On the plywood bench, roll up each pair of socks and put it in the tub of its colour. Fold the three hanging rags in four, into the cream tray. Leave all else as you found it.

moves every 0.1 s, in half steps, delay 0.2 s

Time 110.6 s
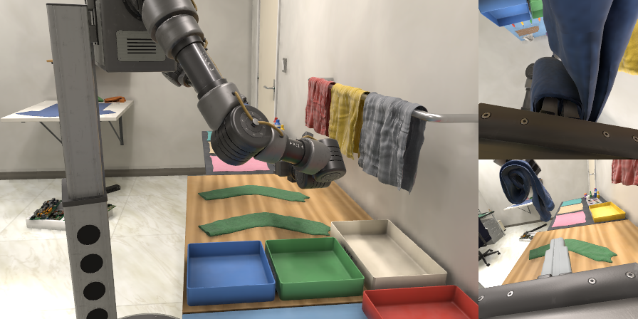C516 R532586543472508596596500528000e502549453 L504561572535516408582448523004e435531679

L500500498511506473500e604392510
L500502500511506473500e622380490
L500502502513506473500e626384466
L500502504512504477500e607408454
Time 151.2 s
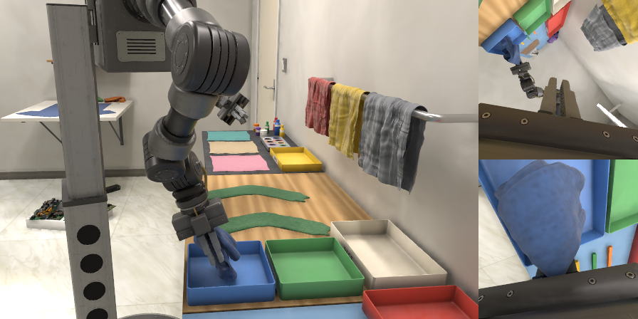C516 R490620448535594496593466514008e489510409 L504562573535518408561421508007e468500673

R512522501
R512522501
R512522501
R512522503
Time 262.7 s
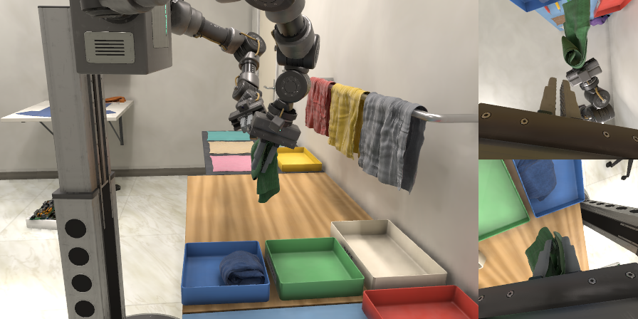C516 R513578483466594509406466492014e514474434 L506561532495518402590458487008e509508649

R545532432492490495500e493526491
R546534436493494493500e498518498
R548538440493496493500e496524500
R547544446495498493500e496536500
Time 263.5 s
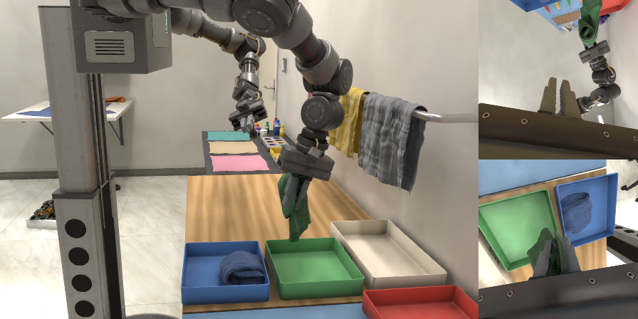C516 R531595459473596497404473489014e513487433 L506562532495518402590458487008e509508649

R514568499495500491500
R508550501
R502526500
hold
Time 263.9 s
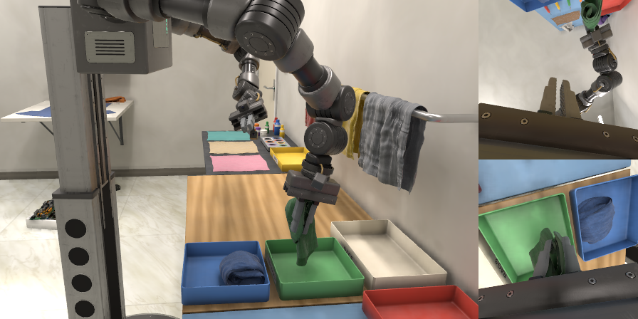C516 R534608458477597494403477489014e514496439 L506562532495518402590458487008e509508649

hold
hold
hold
hold
hold
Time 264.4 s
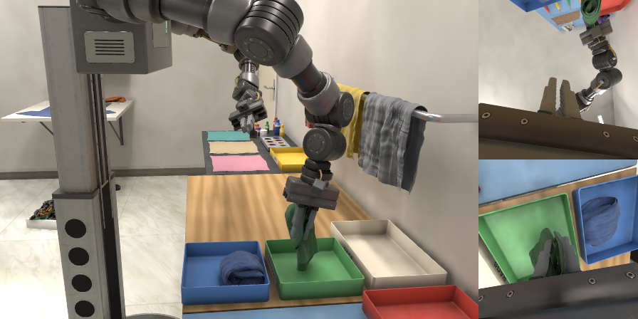C516 R534609458478597494403477489014e514497439 L506561532495518402590458487008e509508649

hold
R500500500
hold
R506504501500500498500
R512508501498500498500
R520516502498498498500
R526520504498498496500
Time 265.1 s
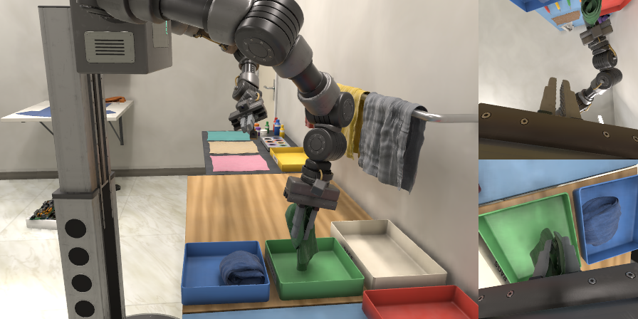C516 R535610458478597494403478490014e514498440 L506561532495518402590458487008e509508649

R530524503499498494500
R532526505499500494500
R532526503499500492500
R534526503499500490500
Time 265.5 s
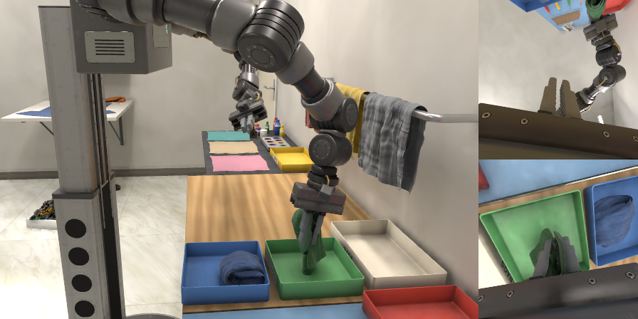C516 R541614459481598492403480489014e515502445 L506562532495518402590458487008e509508649

R534526503499498488500
R534526503499498488500
R536524503499498486500
R536526503500500482500
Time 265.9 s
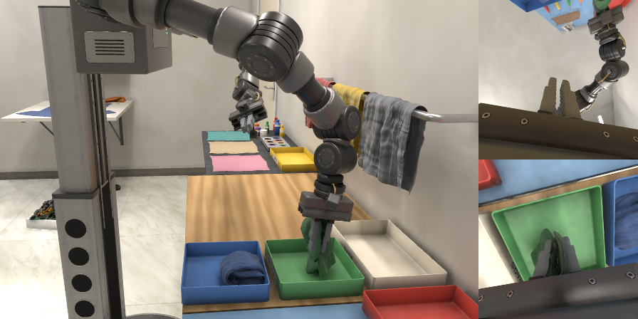C516 R547619460487599492402486488014e515506450 L506561532495518402590458487008e509508649

R536524505500498478500
R538522504500498476500
R534520503503498474500
R530518503503498474500
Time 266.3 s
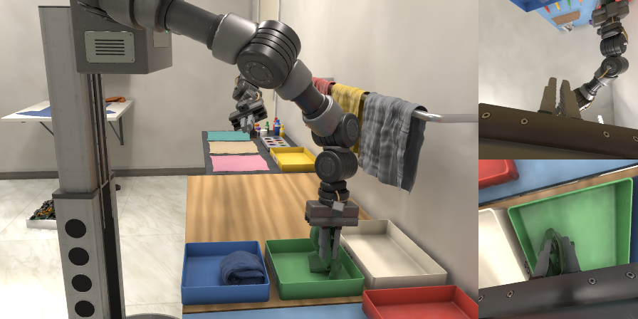C516 R554624461500600491401499488014e514509451 L506561532495518402590458487008e509508649

R522514502503498472500
R514512501503498474500
R508512501503498474500
R506512501503498474500
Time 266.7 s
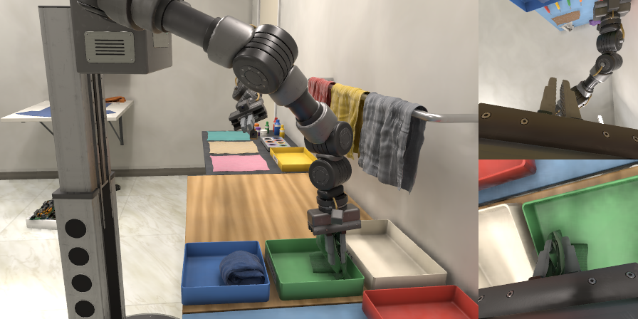C516 R559627461516598493402515487014e512511446 L506562532495518402590458487008e509508649

R506510501504498474500
R506508501504498474500
R504506500504496474500
R502506500503496474500
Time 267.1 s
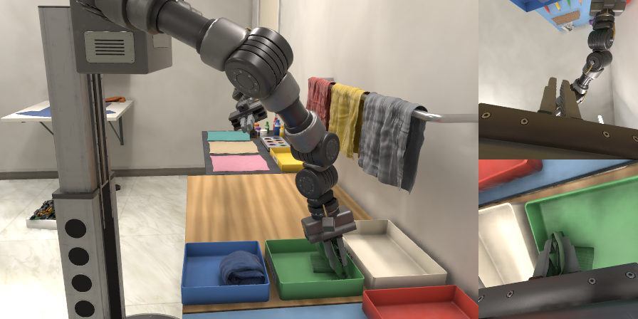C516 R560629461530595495405529486014e510512442 L506561532495518402590458487008e509508649

R502502500502498476500
R502500500502500482500
R502500502501500488500
hold
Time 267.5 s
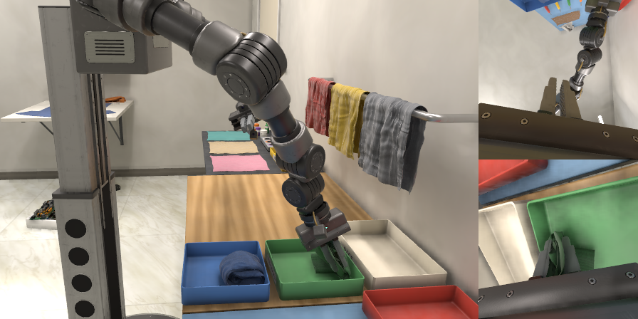C516 R560630461546589497412545485014e505515436 L506561532495518402590458487008e509508649

R500500500
hold
hold
hold
hold
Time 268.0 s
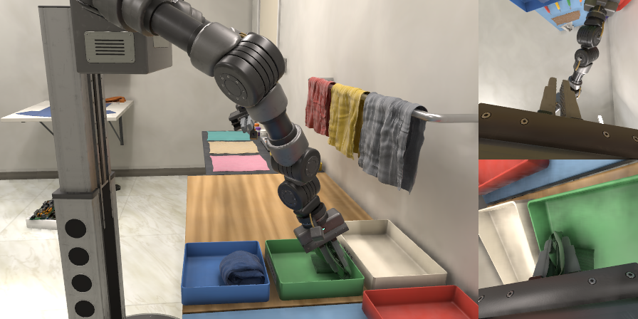C516 R561630461548588497413547485014e505515435 L506561532495518402590458487008e509508649

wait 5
R498502500500498496500
R498502500503498492500
R494504499503498488500
R494504499504498484500
R494504501502498482500
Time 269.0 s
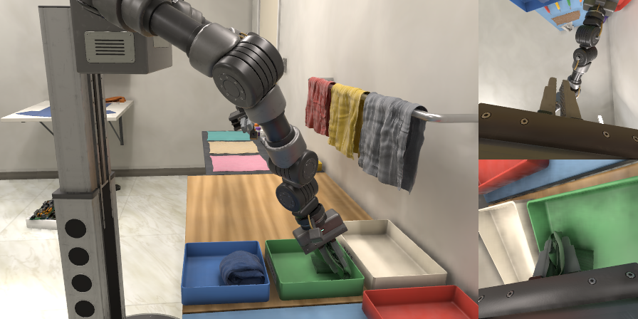C516 R560630461551586499415550485014e504516434 L506562532495518402590458487008e509508649

R492504499504498480500
R494504499504498480500
R492504497504498482500
R494502499502498484500
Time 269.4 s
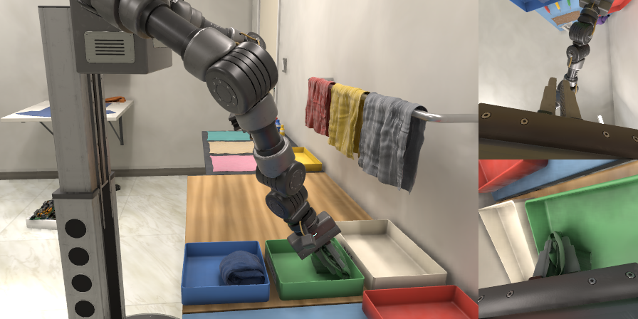C516 R559631461561579501422560485014e501519432 L506561532495518402590458487008e509508649

R496500500501498488500
hold
R500500500500500496500
hold
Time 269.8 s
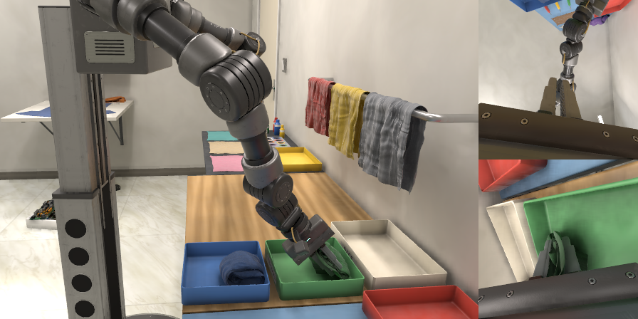C516 R558631461567575502427566485014e499522431 L506561532495518402590458487008e509508649

hold
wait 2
R500498502500500500510
R500498502500500500507
R502496502500500500514
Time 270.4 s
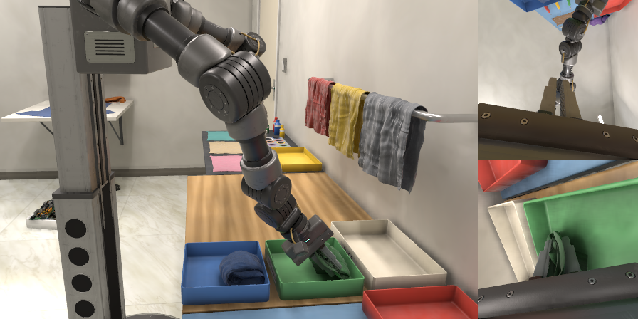C516 R558631461567574502427567485014e499522431 L506561532495518402590458487008e509508649

R504496502
R506496503500500500514
R504496502
R504496500500500500507
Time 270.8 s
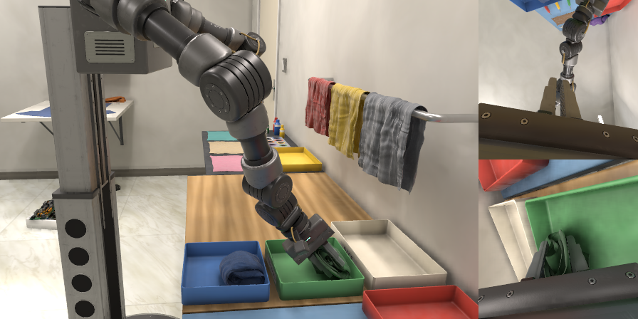C516 R559631461567574502427567485035e499521432 L506561532495518402590458487008e509508649

R504496500
R504496500
hold
R500498500
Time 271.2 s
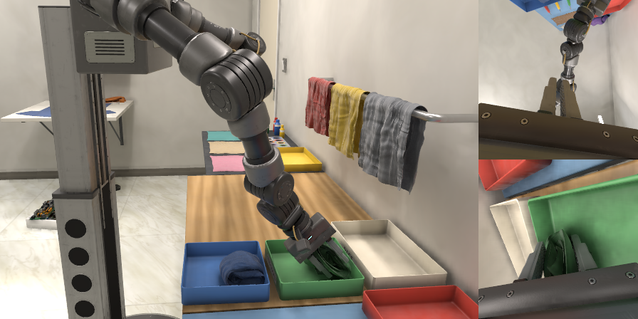C516 R560630462567574502427567485042e499521432 L506561532495518402590458487008e509508649

R496496498
R494492497
R490486497
R488482499
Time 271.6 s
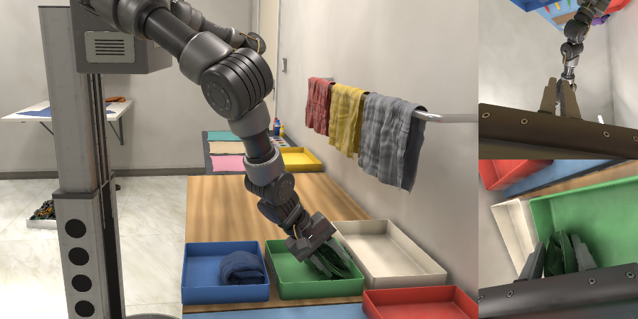C516 R559629461567574502427567485042e499520431 L506561532495518402590458487008e509508649

R486476497
R482472494
R478468494
R476466494
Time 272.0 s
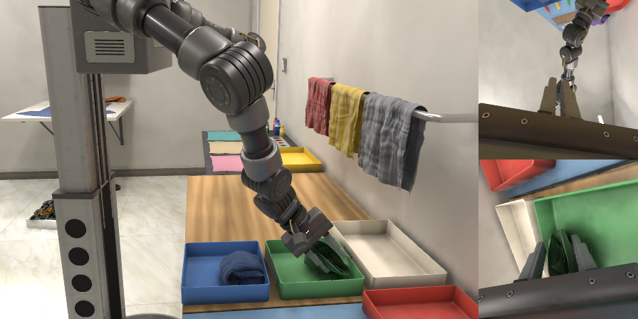C516 R557625461567574502427566485042e499517427 L506561532495518402590458487008e509508649

R476464494
R476462494
R476460494
R476464494
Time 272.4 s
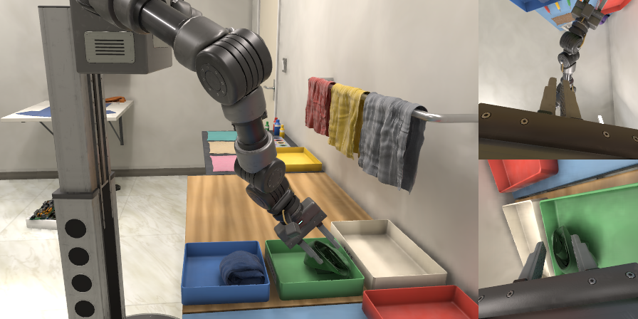C516 R552618460567574502427567485042e498511422 L506561532495518402590458487008e509508649

R478468494
R482474494
R488482499
hold
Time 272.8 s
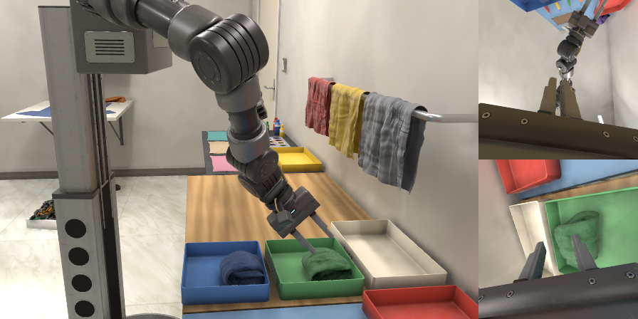C516 R548612458567574502427567485042e496506417 L506561532495518402590458487008e509508649

hold
hold
hold
R500500500
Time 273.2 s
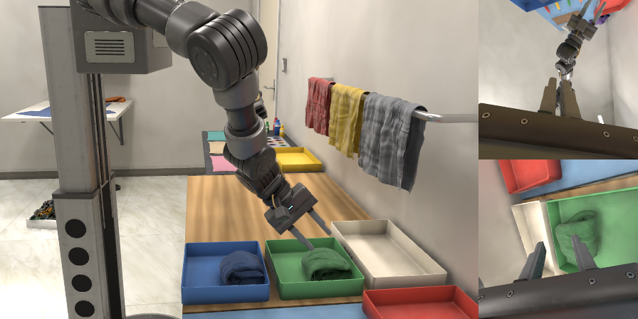C516 R547611458567574502427567485042e496506416 L506561532495518402590458487008e509508649

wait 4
R500500500
B502500494
B505500479
L500500498 B509500459
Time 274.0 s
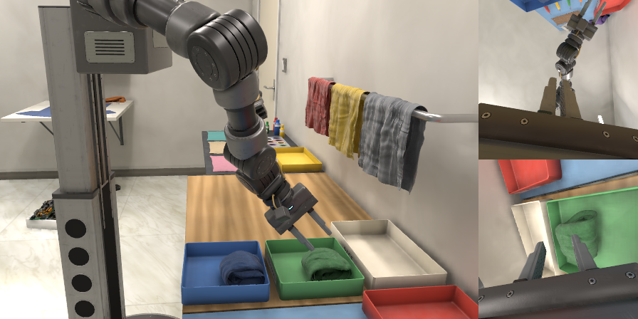C516 R547611458567574502427567485042e495506416 L506561532494518402590458487008e510508649

R501502494502502500500 B513499444
B515499436
R499502494 L501502494 B516499436
B514499445
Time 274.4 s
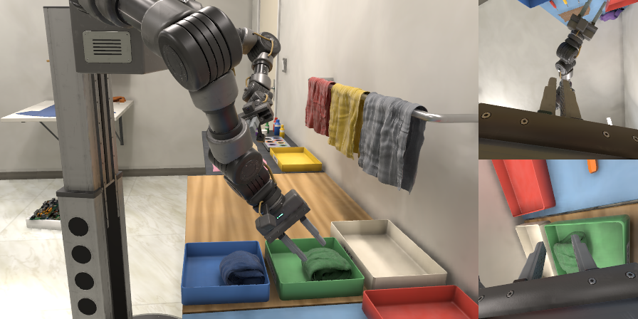C516 R538611438567574492425567497042e481506405 L508561518480518404587458474008e529508633

R498498504 B510500458
B505500475
L497498506
R502498504 L499498506
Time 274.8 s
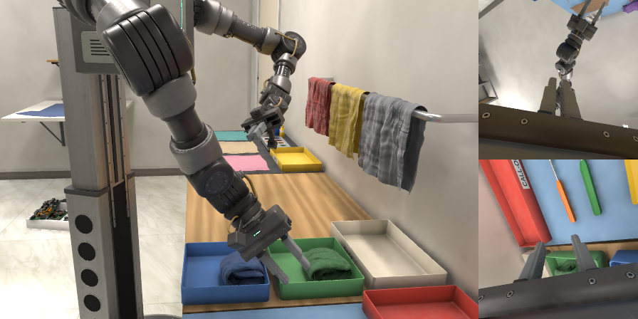C516 R528611422565574484426567507042e467506397 L509562505468518407583458463008e544509617

hold
hold
hold
hold
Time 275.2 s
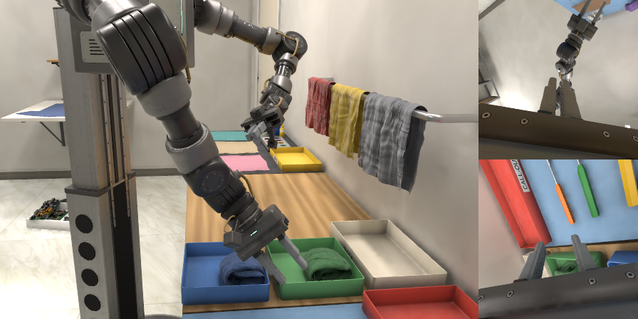C516 R528611423565574483426567507042e467506397 L508562506468518407583458463008e544508617

hold
hold
hold
hold
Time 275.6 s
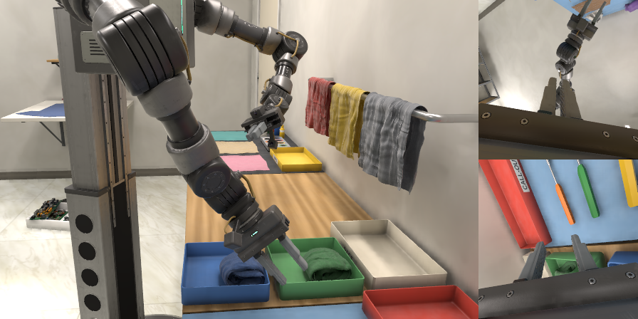C516 R528611423565574483426567507042e467506397 L509562505468518407583458463008e544508617

hold
R506494503504502498500 L502500500505500507500e497502508
R512488505510506497503 L506500499511500513504e497502512
R521480510518510496500e487496491 L512500499518500522500
R527474515522514496500e479500488 L514502499525498529507
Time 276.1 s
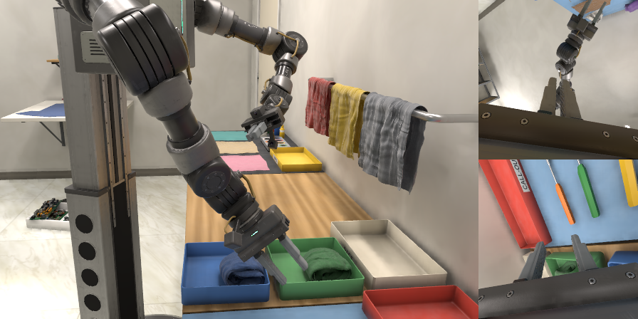C516 R529610423565574484426567508042e467506397 L509562505468519407584461463008e543509618

R531470515526516497500e481498488 L518500500529496533500
R531470515526516497500 L518500498529494533503
R531468513526518499500 L518500498529494531500
R531468515524518498500 L518498500529492531500
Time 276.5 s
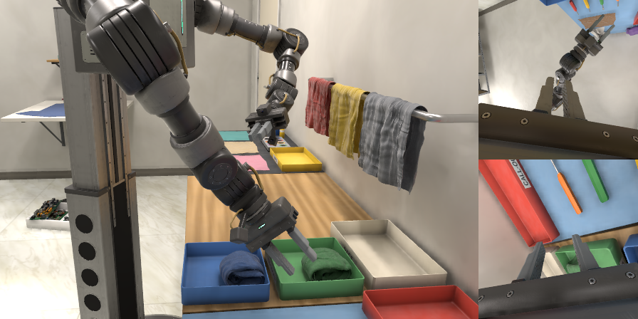C516 R534606426566574489429566525045e464505395 L512562505465527411590483459019e545504617

R529468515524520500503 L520496502531490531500
R527468517524520500504 L520498502531488529505
R527466515524520500500 L520496500532488527500
R529466515524520500500 L520496498532486527503
